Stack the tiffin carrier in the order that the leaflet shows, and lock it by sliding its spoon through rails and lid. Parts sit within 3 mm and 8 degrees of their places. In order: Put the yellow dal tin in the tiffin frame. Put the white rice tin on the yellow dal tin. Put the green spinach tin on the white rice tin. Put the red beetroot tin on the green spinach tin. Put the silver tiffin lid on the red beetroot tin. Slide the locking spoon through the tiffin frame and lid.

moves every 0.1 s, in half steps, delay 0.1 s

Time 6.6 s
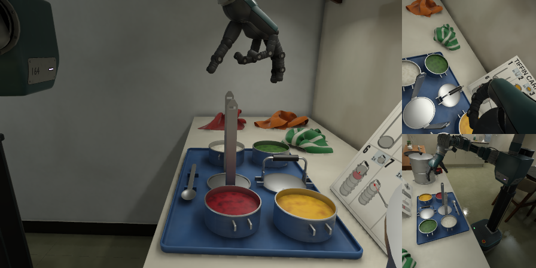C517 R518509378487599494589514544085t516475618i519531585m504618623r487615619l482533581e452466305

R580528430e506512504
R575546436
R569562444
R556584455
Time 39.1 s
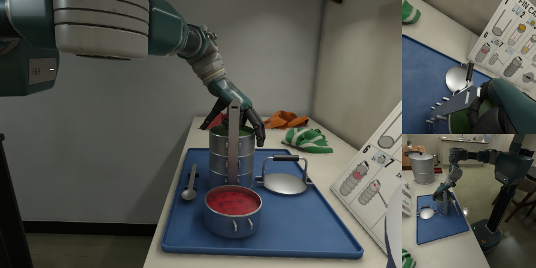C517 R512546400487599505595514471089t521473617i519531585m503622622r485620616l482533581e468486326

R498500502t496502501r501497502
hold
Rm500499500r501499500
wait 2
R500482500
R502462500e500480498
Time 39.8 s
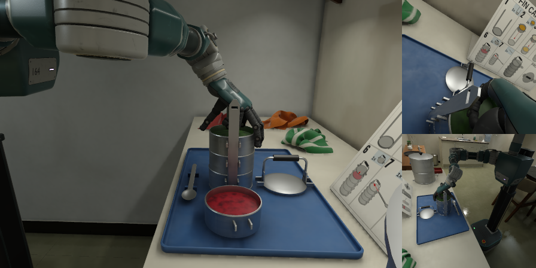C517 R512546400487599505595514471085t516474617i519531585m504618623r487616618l482533581e468486326

R500430500e500464496
R498408500e498452496
R496392492500496500500e493448490
R495388478500492500500e485448477
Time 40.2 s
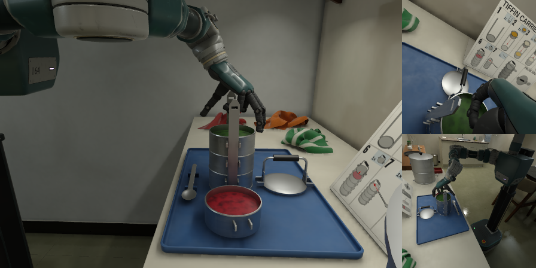C517 R513535399487599505595514471085t516474617i519531585m504618623r487616618l482533581e468480326

R493400450500482500500
R490424422500472500500
R488454398500466500500
R488482390498462500500
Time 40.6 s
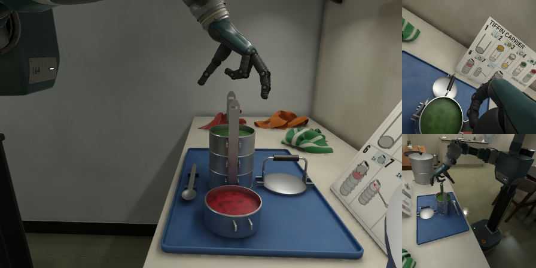C517 R512515390486599503597514481085t516474617i519531585m504618623r487616618l482533581e462472316

R490514392498462498500
R491540400498464498500
R492572422500472500500e430534438
R493596448500480500500e450530461
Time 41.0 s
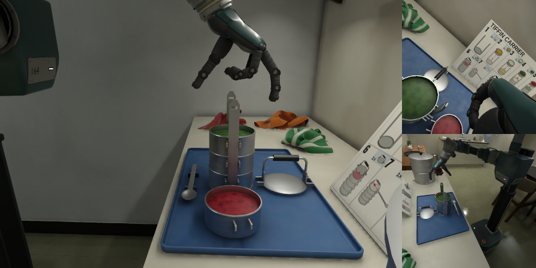C517 R510517368487599499599513507085t516474617i519531585m504618623r487616618l482533581e447476298

R497612476
R500616492
R500612500
R498604500
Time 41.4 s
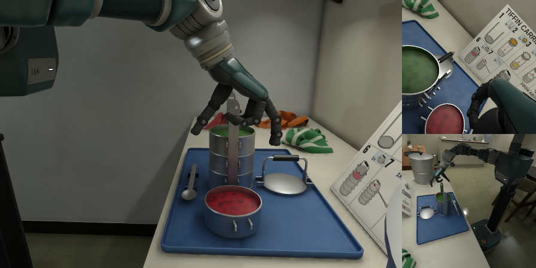C517 R510537361486599498598514516085t516474617i519531585m504618623r487616618l482533581e441483293

R498580500
R498554502
R498526502
hold
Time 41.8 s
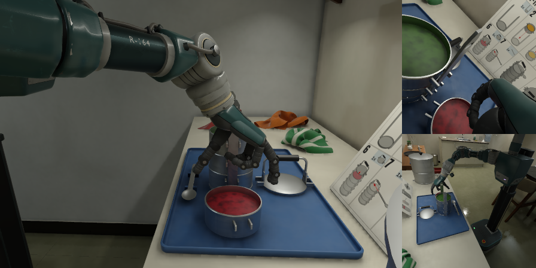C517 R510554361486599498598514516085t516474617i519531585m504618623r487616618l482533581e441489294

hold
R498498502
hold
R496506504
R492522504498500500500
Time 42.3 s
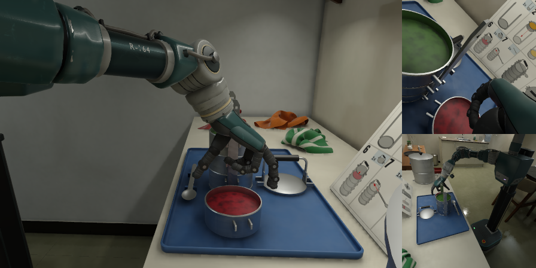C517 R510556361486599498598514516085t516474617i519531585m504618623r487616618l482533581e441490294

R490540507
R494554504e506516508
R496556502e504516506
R498550500e504514506
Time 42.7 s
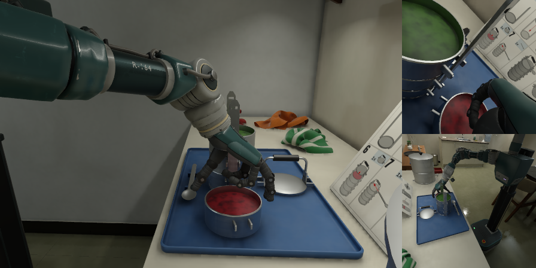C517 R509566362486599497598514516085t516474617i519531585m504618623r487616618l482533581e442493295

R498534502
R498514502
hold
hold
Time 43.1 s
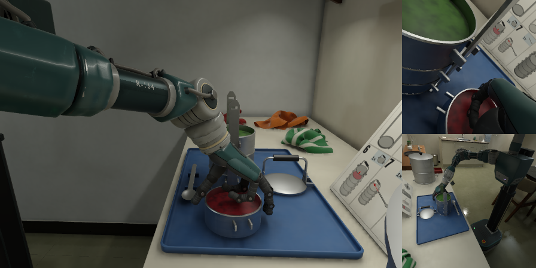C517 R508570362486599498598514516085t516474617i519531585m504618623r487616618l482533581e442494296

Rt500503501m500491502r501493503
Rt499512505m500488503r500488504
Rt497515505m500488503r500490503
Rt496520506m500497501r500494501
Rt495527505m500492501r500494501
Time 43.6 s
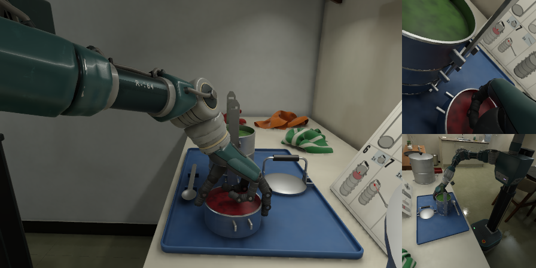C517 R509570362486599498598514516072t515483621i519531585m504609626r487606622l482533581e442494296

Rt493531504m500490501r501493501
Rt490532503
Rt490533501
Rt491533501r501489503
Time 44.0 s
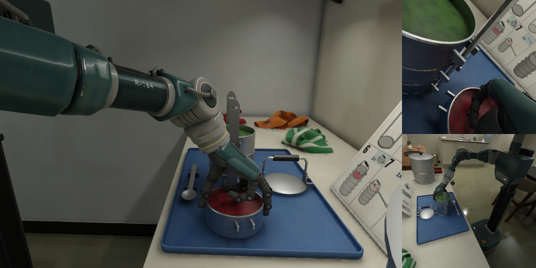C517 R508570362486599498598514515067t511490623i519531585m504613624r486610620l482533581e442494296

Rt495531501m500485503r501487503
hold
hold
R498486500
R498468502
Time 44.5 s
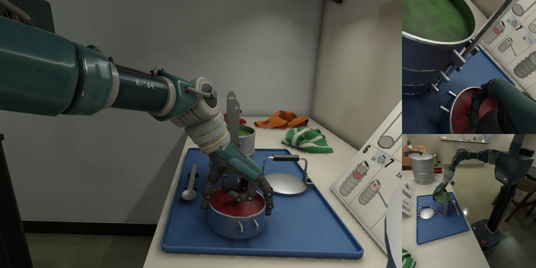C517 R508570362486599498598515515065t507493623i519531585m503615624r485612619l482533581e443494296

R498438502
R496414504500498498500
R498392504
R496384504
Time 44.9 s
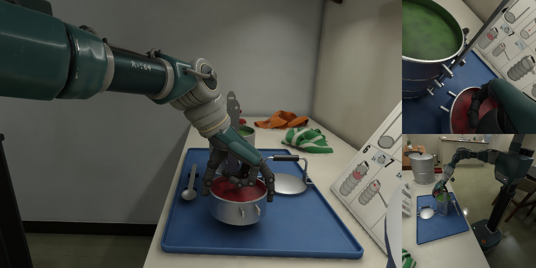C517 R509560361486599498598514516064t507494623i519531585m503615624r485613619l482533581e441491294

R496378504e496454492
R496378502
R498376502
R496376504
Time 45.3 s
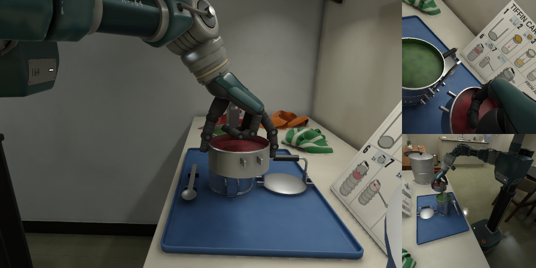C517 R509537362487599497598513516064t507494623i519531585m503616624r485613619l482533581e440483293

R496378508
R497386518500502500500
R501414550500508500500
R505448588500516500500e563464557
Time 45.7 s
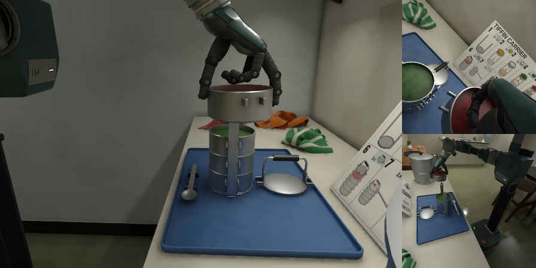C517 R509514363487599498598513515064t507494623i519531585m503616624r485613619l482533581e442476294

R506478614498520502500e576470572
R507492620498522500500e577474584
R504498614500522500500e569482586
R504498604500520500500e559484585
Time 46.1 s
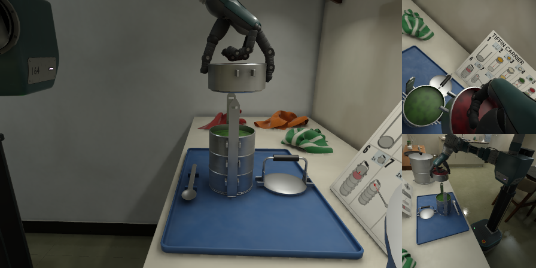C517 R510507382486599499599514503064t507494623i519531585m503616624r485613619l482533581e456470308

R502496580500516500500e544488570
R501498556500510500500e529492551
R500498528
R497498510
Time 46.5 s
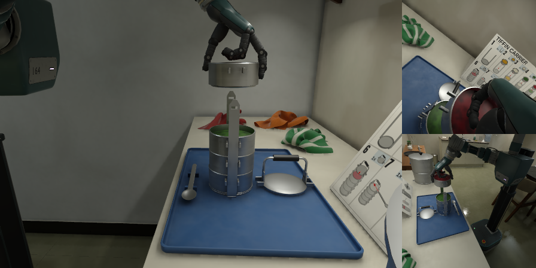C517 R511507399486599501599514491064t507494623i519531585m503616624r485613619l482533581e465467323

hold
hold
hold
R500512504500502498500
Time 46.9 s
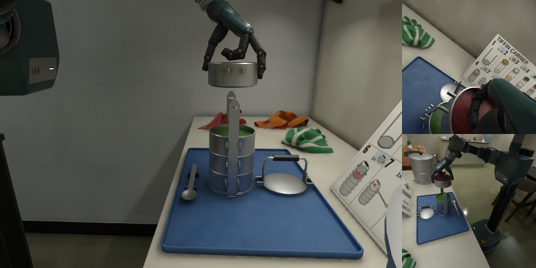C517 R511507400486599501599514491064t507494623i519531585m503616624r485613619l482533581e466467324

R500528502502504498500
R500544502
R498548500
R498550502
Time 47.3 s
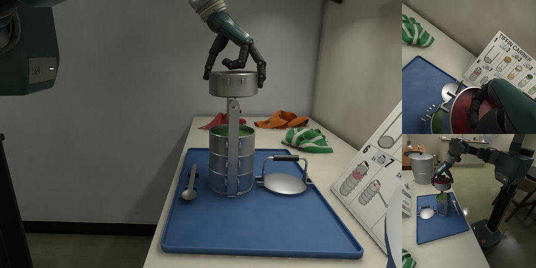C517 R512513400487599502599514490064t507494623i519531585m503616624r485613619l482533581e466469323

R498552502
R498556502
R498560500e500526496
R498554500e500518498
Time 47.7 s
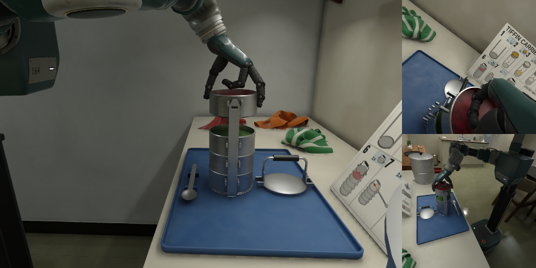C517 R511525400487599502599514490064t507494623i519531585m503616624r485613619l482533581e466475322

R498542502e500518498
R498530502e502516504
R498522502
R498510502
